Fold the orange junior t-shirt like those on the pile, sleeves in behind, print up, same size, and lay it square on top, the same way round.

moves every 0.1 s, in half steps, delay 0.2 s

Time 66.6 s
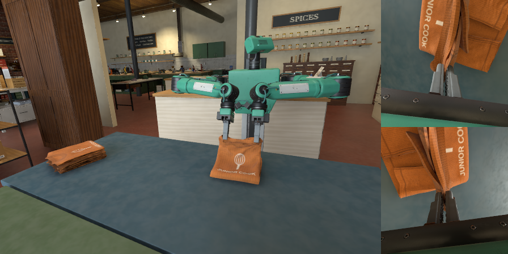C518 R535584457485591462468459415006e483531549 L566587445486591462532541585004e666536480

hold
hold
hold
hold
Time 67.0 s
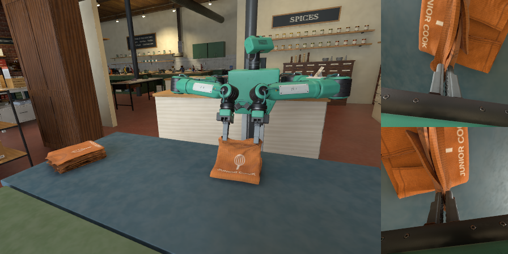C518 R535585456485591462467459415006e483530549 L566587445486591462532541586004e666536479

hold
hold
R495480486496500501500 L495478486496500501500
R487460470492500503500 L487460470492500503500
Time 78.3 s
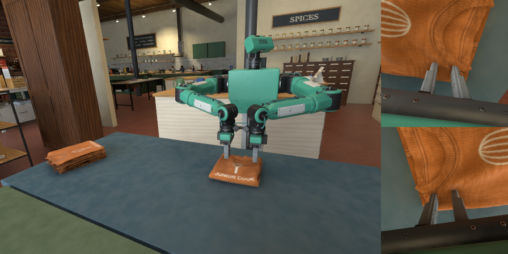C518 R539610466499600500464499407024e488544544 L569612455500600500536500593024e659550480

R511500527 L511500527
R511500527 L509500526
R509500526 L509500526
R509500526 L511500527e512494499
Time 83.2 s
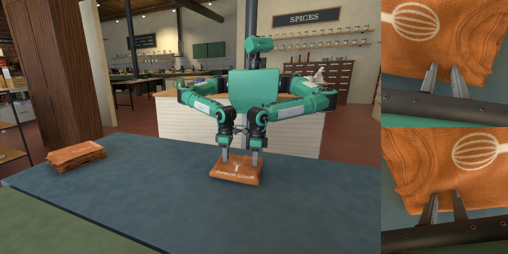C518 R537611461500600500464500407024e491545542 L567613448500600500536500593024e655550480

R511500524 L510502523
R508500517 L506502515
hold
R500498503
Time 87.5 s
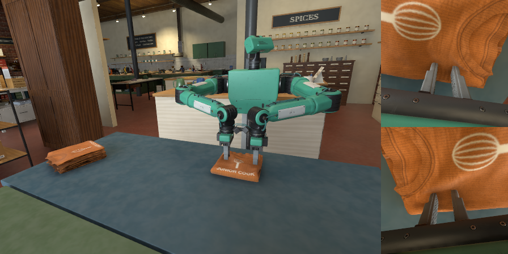C518 R538611465500600500464500407024e489546544 L568614452500600500536500593024e658551480

hold
R500502503 L501502502
R500502503
R500502503
R501502502 L501504502
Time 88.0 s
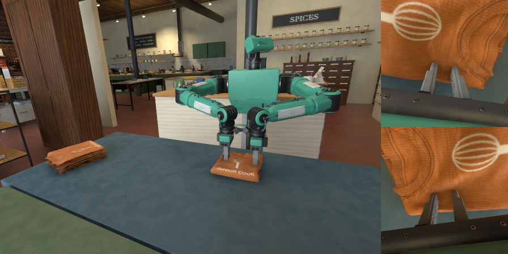C518 R538612465500600500464500407024e489546544 L568614452500600500536500593024e658551480

hold
R502502506 L503502508
R506502518 L508502517
R511502527 L511504524
R513502533 L512502529
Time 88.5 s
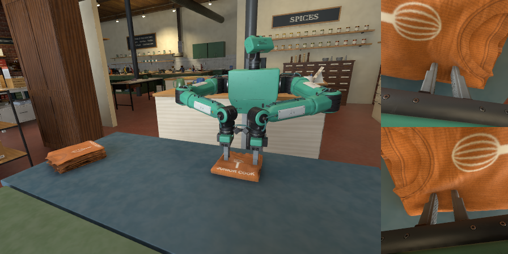C518 R539612466500600500464500407025e488546544 L569615453500600500536500593024e659551480

R513502533 L511502532
R513502533 L511504532
R513502533 L513504530
R514502532 L513502530
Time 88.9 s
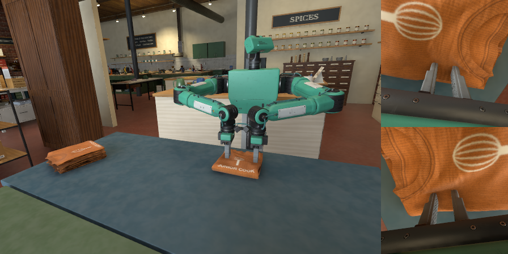C518 R541612472500600500464500407025e485546546 L571615459500600500536500593024e662552480

R514502532 L512502529
R513502533 L512504529
R510502530 L512504526
R507502520502500499500
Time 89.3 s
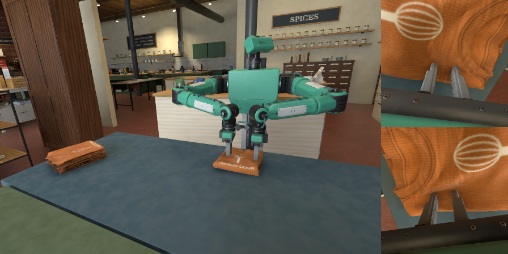C518 R543612477500600500464500407025e483547548 L573615464500600500536500593024e665552480

L503504508
hold
R501502502
hold
hold
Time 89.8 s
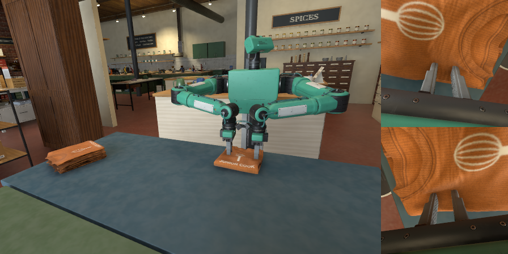C518 R544612480500600500464500407024e482547549 L574615466500600500536500593024e666552480

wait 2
R504504509 L503502508
R508504521 L506502518
R512502529 L511504527
R513502533 L512504529
R513502533 L512502529
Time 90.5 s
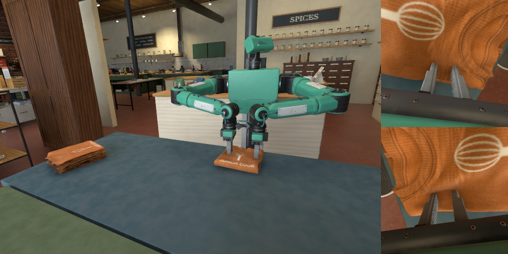C518 R545612483500600500464500407025e481547550 L575615469500600500536500593024e668553480

R513502533 L512504529
R513502533 L512504529
R513502533 L512504529
R514502535 L512504529
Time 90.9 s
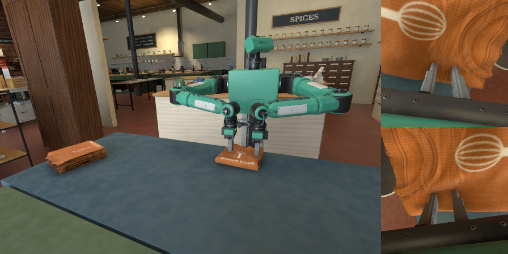C518 R548612489500600500464500407025e479547552 L577615474499600500536500593024e670553480

R514502535 L512504529
R511502527 L511504524
hold
R502504506 L502504506
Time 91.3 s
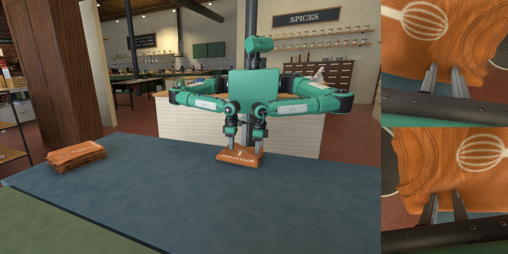C518 R550612495500600500464500407025e478548553 L579615479499600500536500593024e672553480

hold
hold
R501502504
hold
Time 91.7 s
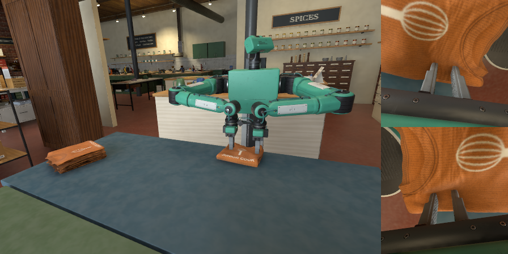C518 R550612495500600500464500407025e478548553 L579615480499600500536500593024e672554480

hold
hold
hold
hold
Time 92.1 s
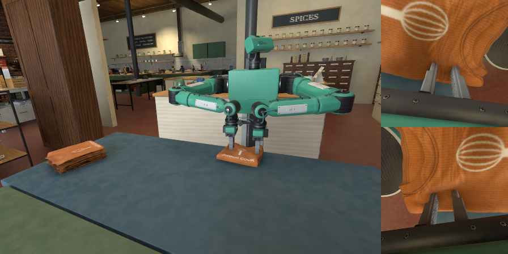C518 R550612496500600500464500407025e478548553 L579615480499600500536500593024e672554480

hold
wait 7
R501486504 L501486504
R501468504 L501470504
R501458502 L501458502
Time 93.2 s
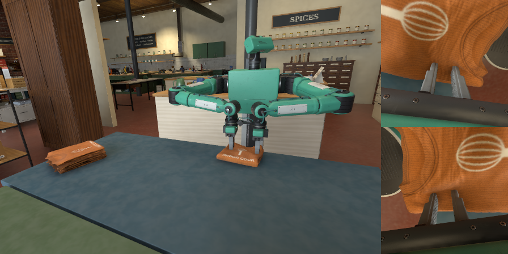C518 R550612496500600500464500407024e477547554 L579614480500600500536500593024e672553480

R500458500 L501458502
R501472502 L501470502
hold
hold
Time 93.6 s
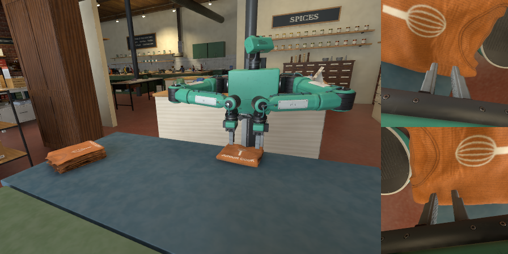C518 R550604496500600501464501407024e477544554 L579606480500600500536500593024e673550480

R500498500
hold
hold
R504488509488502501540 L502488513490502507540
R509478518477504503540 L507478522481506514540
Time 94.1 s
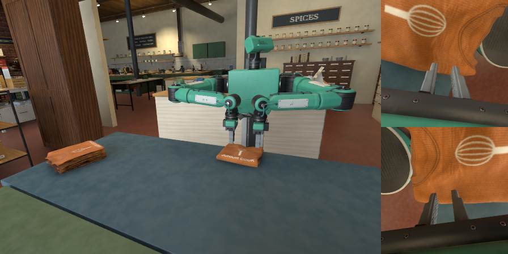C518 R550604496500600501464501407024e477544554 L579606480500600500536500593024e673550480

R512472526471506505540 L510472530476508518540
R512476526471506505540e483484518 L510474530478508517540
R511478524474504505523e486482515 L511478527479506516540
R511478524474504505500 L509478528479506516540e530490503
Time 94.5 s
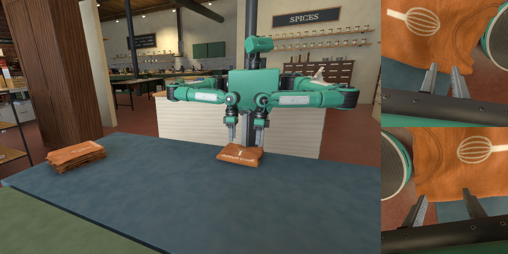C518 R551601499498599487462488408071e475542556 L580603483491599490539513591024e678548480

R511480524474504505500 L510480530478508517540
R511476524472504503500 L510476530478508517529
R513492528474502505500 L513492530478506517500
R516508531473498508500 L515508529479504518500
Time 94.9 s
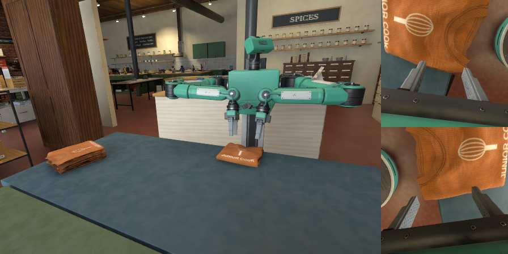C518 R554596504494594466460466415094e472538560 L582598490477594473541534585083e685546481

R516516531473496508500 L516516528479504518500
R516514531473496508500 L516516531478504517500
R514514532472496506500 L514514532478504517500
R514514532472496506500 L514514532478504517500
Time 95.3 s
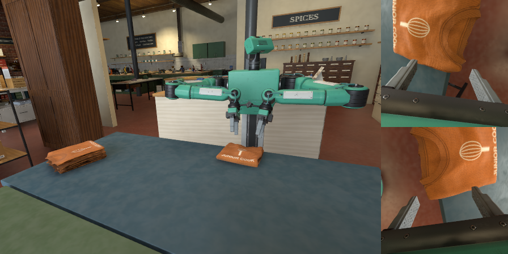C518 R556597510490585448462449423094e472541559 L585599495465585460538552577093e691551482

R514514532473496508500 L516514531479504518500
R516514531473496508500e520524480 L515514529479504518500e516526508
R511516522476496508500e518524481 L510516520479504516500e512538513
R506520511478496507500e516528488 L504520509480504513500
